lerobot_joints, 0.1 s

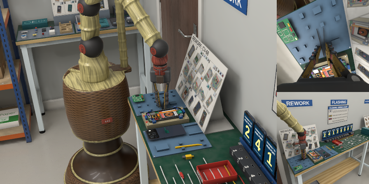R joints -25 6 28 103 1 42 51, 481 212 825, 0 1 -100, 45 89 0, 22. Torso joints 66. Base. Camera 2009 -394 1782, -84 27 -48, 34 94 -7
{"j1.pos": -24.9, "j2.pos": 6.2, "j3.pos": 27.9, "j4.pos": 103.4, "j5.pos": 0.6, "j6.pos": 42.4, "j7.pos": 51.2, "grip.pos": 16, "t1.pos": 66.2, "forward.pos": 0.0, "left.pos": 0.0, "turn_left.pos": 0.0}

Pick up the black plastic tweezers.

{"j1.pos": -25.8, "j2.pos": 5.0, "j3.pos": 28.1, "j4.pos": 104.6, "j5.pos": 0.6, "j6.pos": 42.1, "j7.pos": 52.0, "grip.pos": 17, "t1.pos": 66.2, "forward.pos": 0.0, "left.pos": 0.0, "turn_left.pos": 0.0}
